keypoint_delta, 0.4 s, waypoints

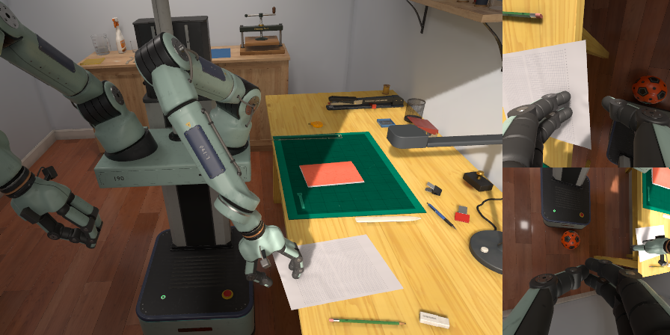R -383 532 605, 37 91 20, 93 -37 -6, 0, tips 0 -6 176, 15 7 178, -15 7 178. L 50 746 675, 36 93 8, -91 37 -19, 52, tips 0 39 177, 15 -36 179, -15 -36 178. Camera 1499, -2 52 85, 100 4 0

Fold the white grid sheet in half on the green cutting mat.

R500500500t500501500i500499500m500499500 L469525494577478515543452507t500495500i500506500m500505500
